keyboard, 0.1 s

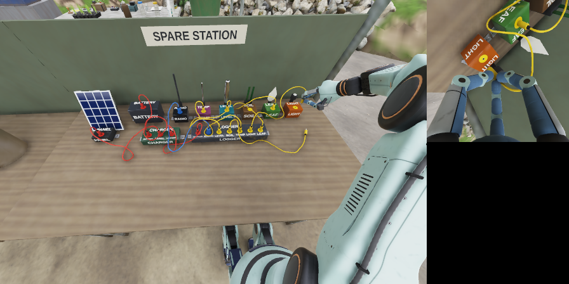R 452 438 582, -30 73 62, -33 -69 65, 7, tips 0 -18 147, 8 1 144, -8 1 144. Base. Head -3 54. Camera 582, 0 81 58, 100 0 0

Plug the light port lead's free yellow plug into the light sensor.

> d1 f2 x7
